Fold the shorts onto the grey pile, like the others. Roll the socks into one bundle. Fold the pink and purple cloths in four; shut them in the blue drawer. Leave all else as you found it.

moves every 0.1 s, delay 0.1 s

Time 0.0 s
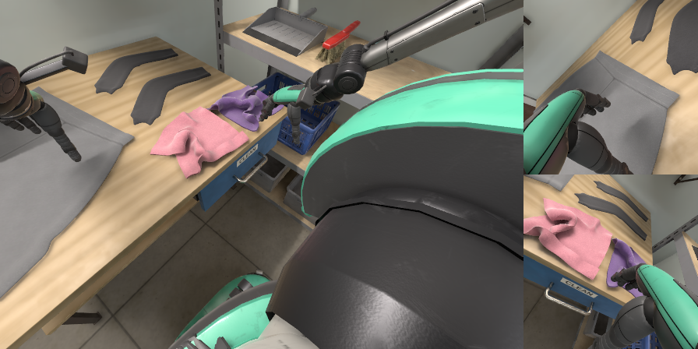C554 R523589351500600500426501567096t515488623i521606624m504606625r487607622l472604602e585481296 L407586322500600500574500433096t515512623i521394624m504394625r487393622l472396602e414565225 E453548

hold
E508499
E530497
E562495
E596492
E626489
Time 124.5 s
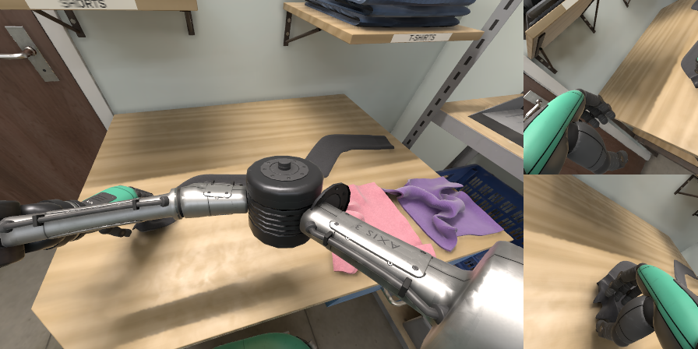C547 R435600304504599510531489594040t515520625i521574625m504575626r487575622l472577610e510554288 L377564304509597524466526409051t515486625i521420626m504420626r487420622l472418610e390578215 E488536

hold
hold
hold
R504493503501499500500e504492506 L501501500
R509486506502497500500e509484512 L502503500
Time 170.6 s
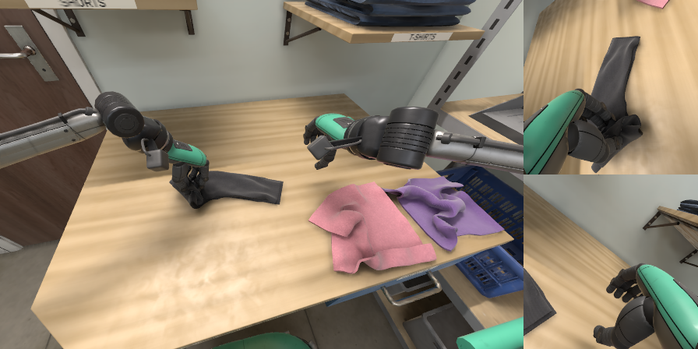C547 R534576337493595530476469592052t515513624i521580625m504580625r487580622l472583610e622534266 L462597325480596483425473439006t516465624i521442625m504446626r488450622l472449609e394543260 E488536

L508500506491504514500
L508501506491504514500
L508501506491503514500
L508501506491503513500
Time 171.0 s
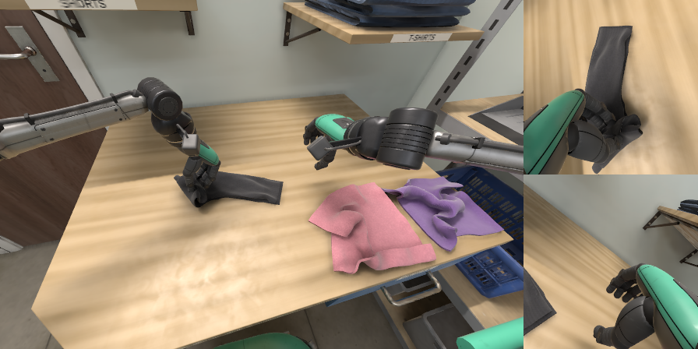C547 R534576337493595530476469592052t515513624i521580625m504580625r487580622l472583610e622534266 L464597327463589473429454447005t516465624i521442625m504446626r488450622l472449609e403540268 E488536

L507501505491504513500
L507501505491504513500
L507502505491504514500
L508504505492505514500
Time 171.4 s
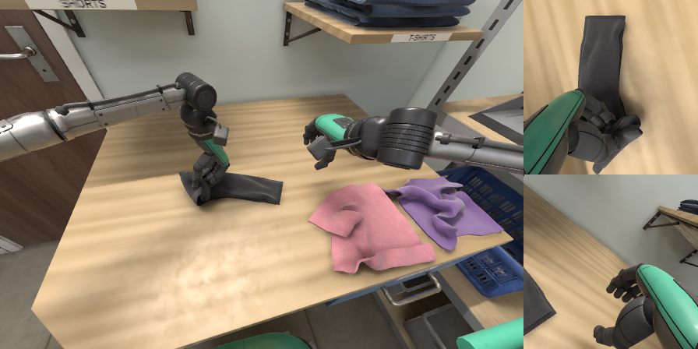C547 R534576337493595530476469592052t515513624i521580625m504580625r487580622l472583610e622534267 L466598329445575463438433459005t517465624i521443625m504446626r488450622l472449609e420538278 E488536

L507505504493505514500
L506505504493505513500
L505503503495503510500
L504502502497502506500
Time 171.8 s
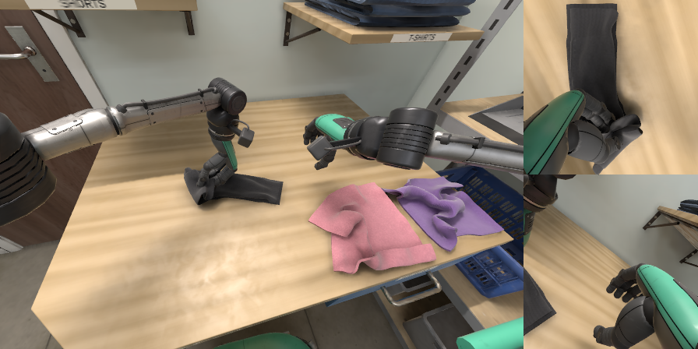C547 R534576337493595530476469592052t515513624i521580625m504580625r487580622l472583610e622534266 L468599330432561460447421469005t517465624i521443625m504446626r488450622l472449609e431538282 E488536

L501501500498501503500
hold
hold
hold
L502500501500502501500
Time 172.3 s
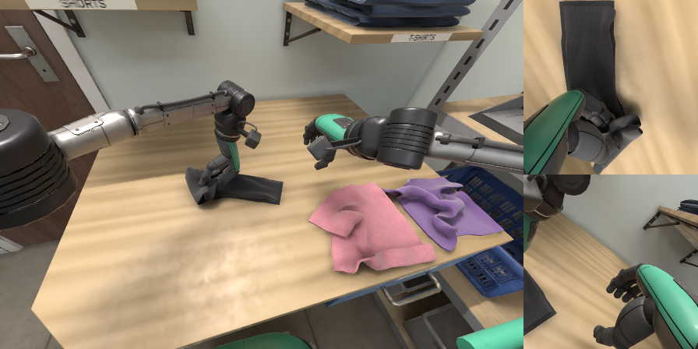C547 R534576337493595530476469592052t515513624i521580625m504580625r487580622l472583610e622534266 L468599330429557459450418472005t517465624i521443625m504446626r488450622l472449609e437539283 E488536

L504500501500504502500
L508500502499507503500
L510501502498509504500
L511503502498509503500
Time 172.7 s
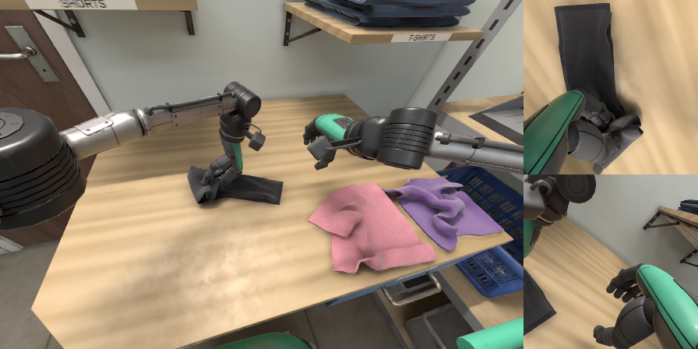C547 R534576337493595530476469592052t515513624i521580625m504580625r487580622l472583610e622534266 L470599331424555464451416476005t517465624i521443625m504446626r488450622l472449609e440539283 E488536

L510504502499507502500e514507500
L507504502500505501500
L505503501500504501500
L502501501
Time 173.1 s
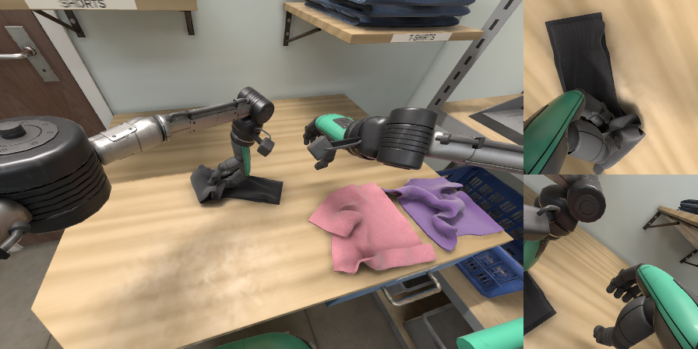C547 R534576337493595530476469592052t515513624i521580625m504580625r487580622l472583610e622534266 L474601332420552470451415482005t517464624i521443625m504446626r488450622l472449609e446541284 E488536

hold
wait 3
L500499500t499488497i500504499m500505498r500499500l500499500
L500497500t499493498i500502499m500501498r500495500l500495500
L500496500t498504500i500494500m500491499r500490500l500488500
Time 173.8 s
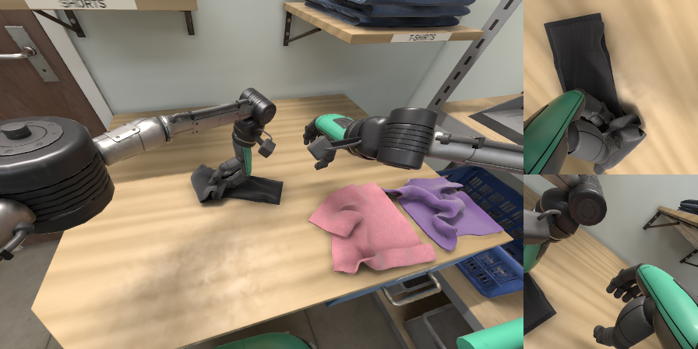C547 R534576337493595530476469592052t515513624i521580625m504580625r487580622l472583610e622534266 L474601333419552471451414483005t517464624i521442625m504446626r488450622l472448609e447541284 E488536

L500496500t498501500i500499500m500495499r500493499l500494500
L503497500t498507500i500494500m501491499r500493499l499490500
L506497501t499509500i500493501m500492500r500491500l500491500
L509497503t500507500i500494500r500491500
